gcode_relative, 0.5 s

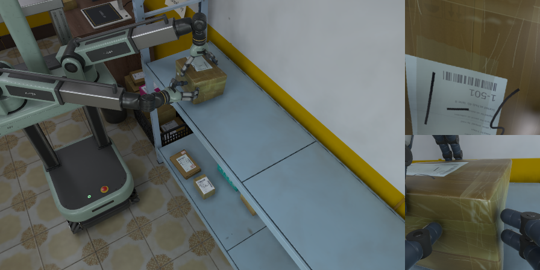R 420 558 836, -20 95 -24, 98 20 -1, 59, tips 0 -40 145, 12 36 147, -12 37 146. L 345 646 854, 0 0 -100, -2 -100 0, 126, tips 0 87 137, 12 -91 135, -12 -90 135. Camera 1366 13 1807, -54 35 -77, 53 85 2

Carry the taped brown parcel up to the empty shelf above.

T1 G91 G1 X0.4 Y0.2 Z-0.1 A0.0 B0.0 C0.0 S76.1
T1 M100 (thumb) 0.0 -4.7 0.6
T1 M100 (index) 0.0 2.8 0.0
T1 M100 (middle) 0.0 2.6 0.0
T2 G91 G1 X-0.2 Y0.4 Z-0.2
T2 M100 (thumb) 0.0 10.8 -8.5
T2 M100 (index) 0.0 -11.6 -6.9
T2 M100 (middle) 0.0 -14.6 -9.4
